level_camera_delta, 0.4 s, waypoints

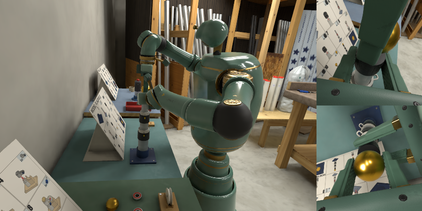R -41 220 829, -1 100 0, 2 0 -100, 42. L -41 264 830, -28 34 90, 95 -1 30, 39. Base. Camera 575, 2 33 94, 100 -7 0

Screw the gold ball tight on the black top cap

R499500500500606500492 L500501500500500500461 B500500500
